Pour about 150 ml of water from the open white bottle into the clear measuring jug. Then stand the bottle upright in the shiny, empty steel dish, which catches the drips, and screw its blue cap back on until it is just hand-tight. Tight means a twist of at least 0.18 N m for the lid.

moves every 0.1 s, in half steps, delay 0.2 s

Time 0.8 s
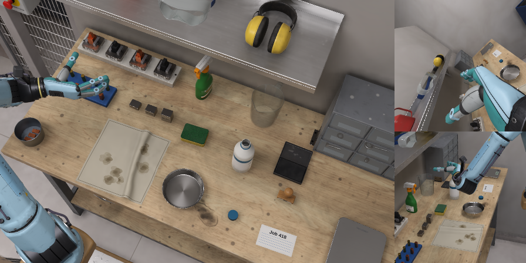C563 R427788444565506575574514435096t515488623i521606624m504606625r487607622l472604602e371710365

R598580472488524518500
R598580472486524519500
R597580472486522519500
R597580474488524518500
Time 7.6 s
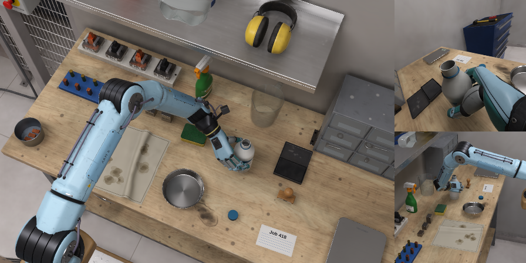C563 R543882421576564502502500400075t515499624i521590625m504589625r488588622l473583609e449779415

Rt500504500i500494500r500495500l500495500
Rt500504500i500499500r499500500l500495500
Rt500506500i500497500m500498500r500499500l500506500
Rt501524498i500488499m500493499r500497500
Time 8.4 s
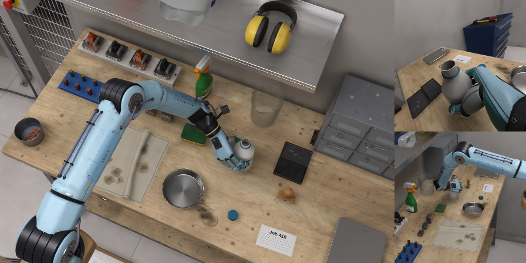C563 R543882421576565502502500400062t516508624i521583625m504587625r488584622l473582609e449779415

hold
hold
hold
hold
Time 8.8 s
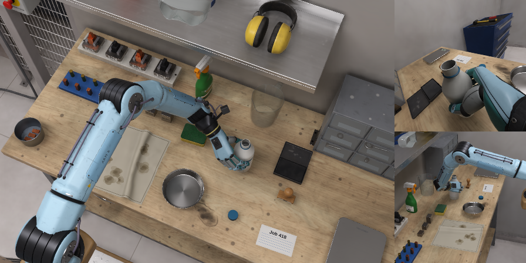C563 R543882421576565502502500400061t516508625i521583625m503586625r487583622l473580609e449779415

hold
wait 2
R499496498
R497480499503498501500
R497458499505496502500
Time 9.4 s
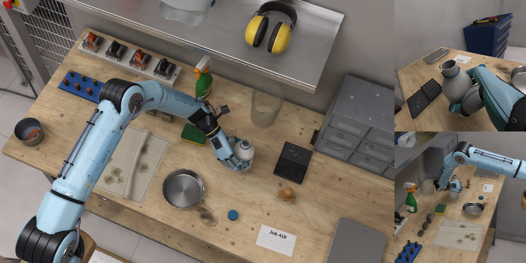C563 R543882421576565502502500400061t516508624i521583625m503587625r487583622l473580609e449779415

R494428502511490506500t501547487m501485498r501492499
R492406507517484510500
R484406515522476513500
R481418523526472516500
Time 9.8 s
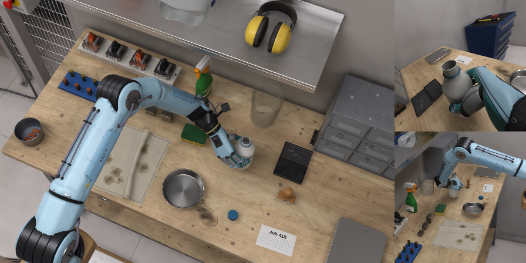C563 R542872422574567509508506400061t514509624i521583625m503587625r487584621l473580609e447767412

R477440529528470517500
R478456530528470517500
R475468534528470517500
R474472536529470519500e512436448
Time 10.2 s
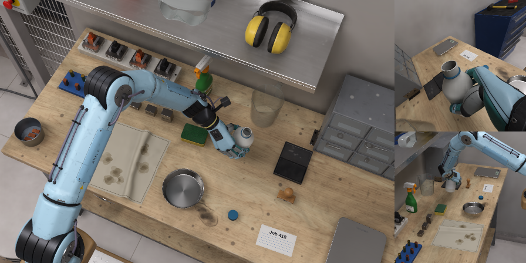C563 R539861427564570533524523406061t514509624i521583625m503587625r487584621l473580609e445749405

R474474536529470519500e519442445
R477474533529470519500e527448442
R475476536531470518500t505546487e527456444
R475476536531470518500e534462444
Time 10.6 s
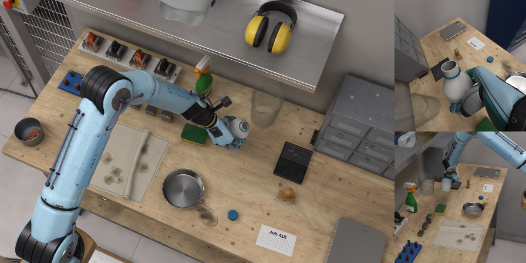C563 R534857435548568555536542417061t514509624i521583625m504587625r487584621l473580609e447739396

R475476536530468516500e534468445
R475476536528468517500e529474454
R475478536529468519500
R476478537529470519500e512492482
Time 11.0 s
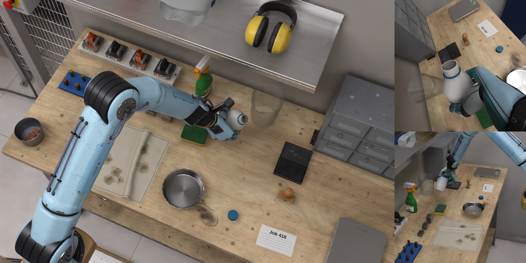C563 R529854443529561574545560434061t515509624i521583625m504587625r487584621l473580609e452733387

R485480543531472518500
R488486552530472521500
R506496564531478524500
R522506577532482526500
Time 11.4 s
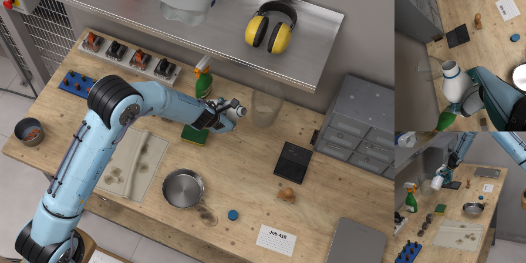C563 R525850451508548587548575454061t515509624i521583625m504587625r487584621l473580609e455733384

R541518591531488529500
R552524598527492530500
R555526590523498530500
R551524579519500525500
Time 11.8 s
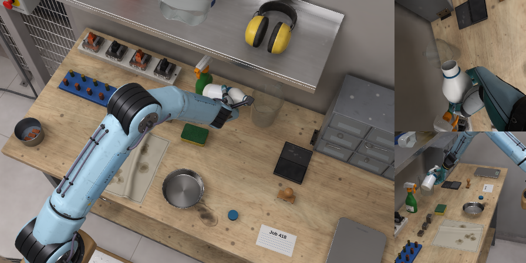C563 R531853467493532595537589473061t515509624i521583625m504587625r487584621l473580609e466744387

R541518561514500520500t504550485i499469494m501481497r500494500l500498500
R532514548512500515500l500497500
R519506527
R507500512
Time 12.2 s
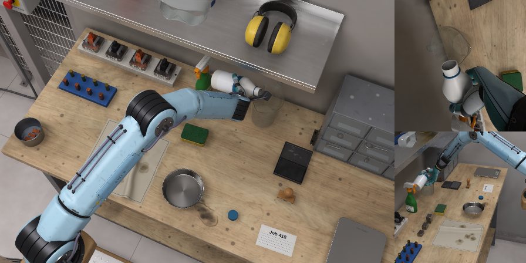C563 R538856479488522597525595482061t515509624i521584625m504587625r487585622l473578609e473760391

R499496503503502501500
hold
hold
hold
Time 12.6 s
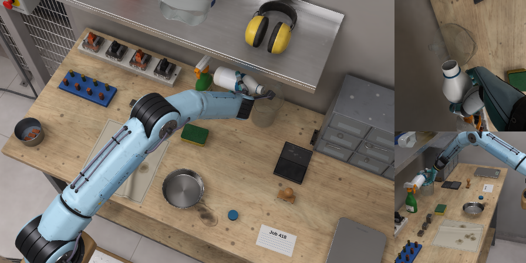C563 R539857481489519597523596483061t515509624i521584625m504587625r487585622l473577609e474762392

hold
hold
hold
hold
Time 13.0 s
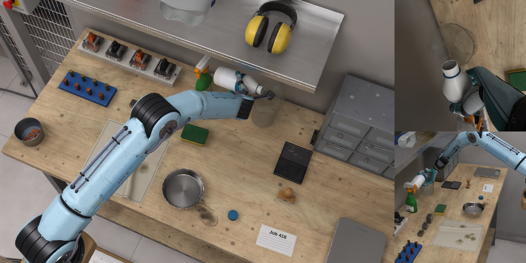C563 R539857481489519597523596483061t515509624i521584625m504587625r487585622l473577609e474762392

hold
hold
hold
R497496499503502503500
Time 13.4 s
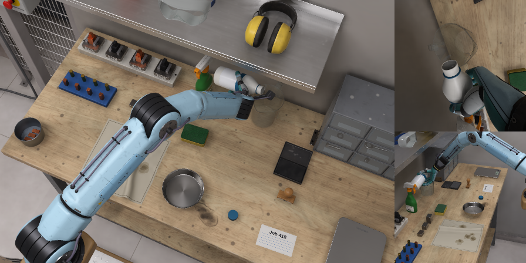C563 R539857481489519597523596483061t515509624i521584625m504587625r487585622l473577609e474762392

R497498499504502505500
R497498499505504507500
R497498499507504506500
hold
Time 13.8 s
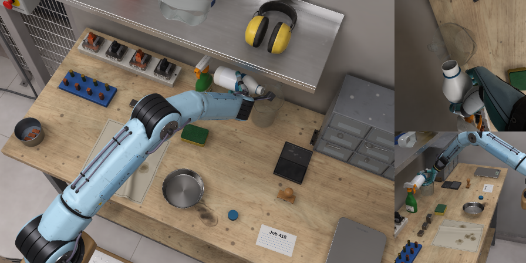C563 R539857481490518598521597485061t515509624i521584625m504587625r487585622l473577609e474763391

hold
hold
hold
hold
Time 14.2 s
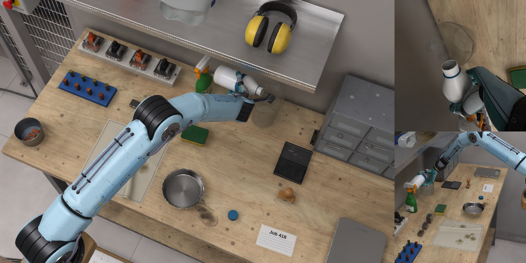C563 R539858481491515598519597487061t515509624i521584625m504587625r487585622l473577609e475763391

hold
R497494497
hold
hold
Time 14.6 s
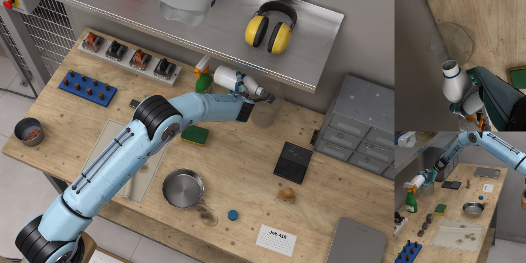C563 R539858481491515598519597487061t515509624i521584625m504587625r487585622l473577609e475763391

hold
hold
hold
hold
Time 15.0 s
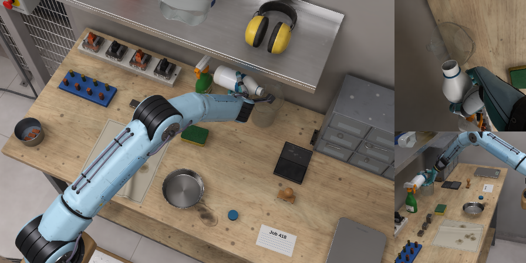C563 R539857481491515598519597487061t515509624i521584625m504587625r487585622l473577609e475763390

hold
hold
hold
hold
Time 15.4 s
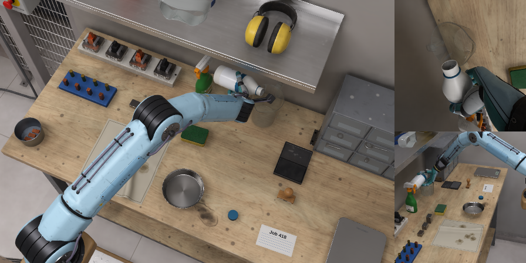C563 R539857481491515598519597487061t515509624i521584625m504587625r487585622l473577609e475763390

hold
hold
hold
hold
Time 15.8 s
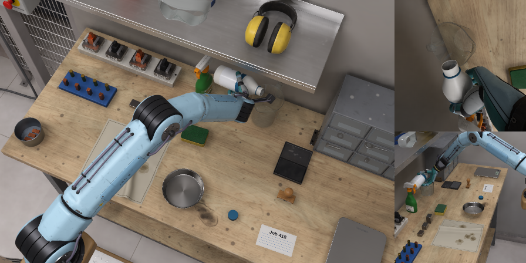C563 R539857481491515598519597487061t515509624i521584625m504587625r487585622l473577609e475763390

hold
hold
R497496497501500504500
R497496499504500505500
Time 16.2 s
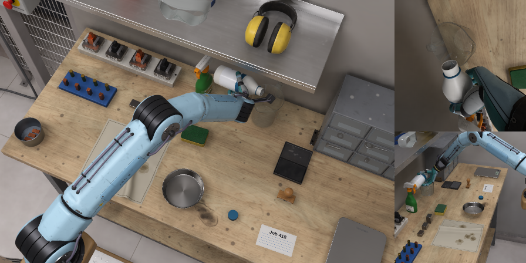C563 R539857481491515598519597487061t515509624i521584625m504587625r487585622l473577609e475763390

R497494499506500509500
R497494499509500512500
R497492497510500513500
R497494497509500512500
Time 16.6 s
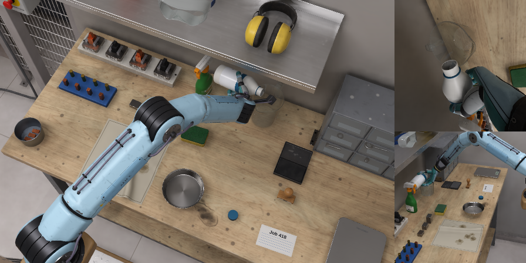C563 R539857481490512599515598489061t515509624i521584625m504587625r487585622l473577609e477764390

R497494499506500509500
R497494499504500505500
hold
R499494496503500503500
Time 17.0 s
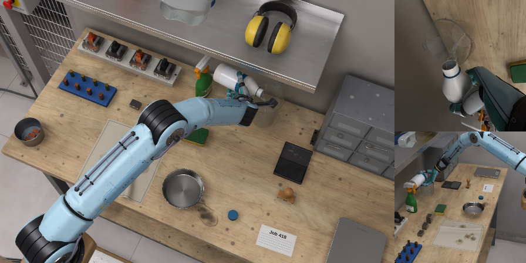C563 R539857481490508599509599493061t515509624i521584625m504587625r487585622l473577609e478765388

hold
R499494498501500504500
hold
R497494499501500504500
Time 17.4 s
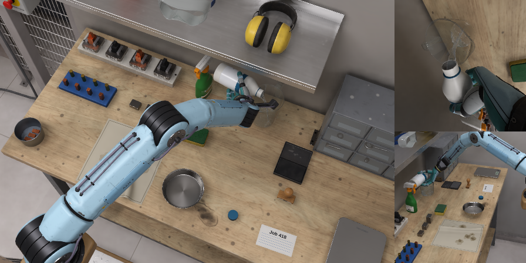C563 R539857481490506599507600495061t515509624i521584625m504587625r487585622l473577609e479765388

R497496497503500503500
R497494497503500503500
hold
R497494499501500504500
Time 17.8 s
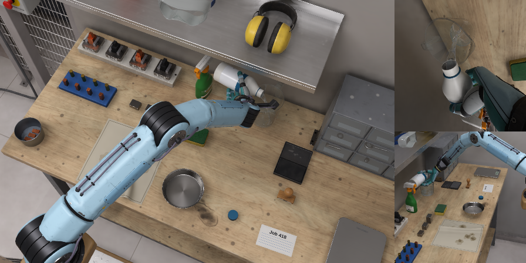C563 R539856481490505599506600496061t515509624i521584625m504587625r487585622l473577609e480766387

hold
R499496498503500503500
hold
hold
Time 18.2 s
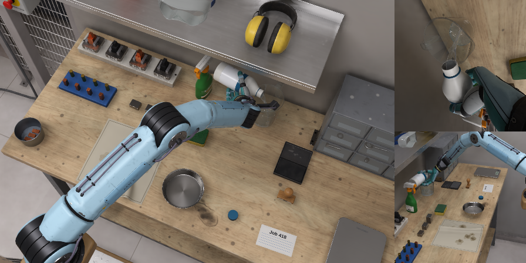C563 R539856481490504599504600497061t515509624i521584625m504587625r487585622l473577609e480766387

hold
hold
hold
hold
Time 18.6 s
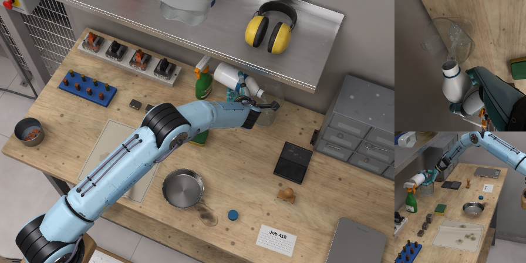C563 R539856481490503599504600498061t515509624i521584625m504587625r487585622l473577609e480766387

hold
hold
hold
hold
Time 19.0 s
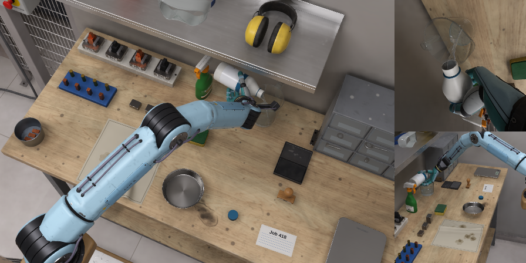C563 R539856481490503599504600498061t515509624i521584625m504587625r487585622l473577609e480766387

hold
hold
R496496500496500495500
R496498500492500490500
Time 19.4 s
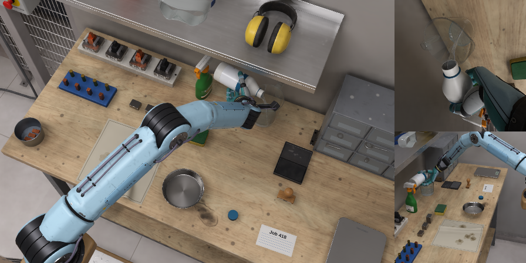C563 R539856481490503599504600498061t515509624i521584625m504587625r487585622l473577609e480766387

R496498500487500484500
R497500497484500476500
R497498499480500471500
R497498499477500468500
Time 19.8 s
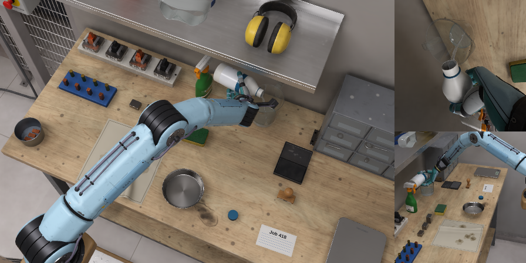C563 R539857481490510599512599491061t515509624i521584625m504587625r487585622l472577609e477764389

R499494498477500468500
R500492496479500469500
R502490495484500476500
R500492496488502485500
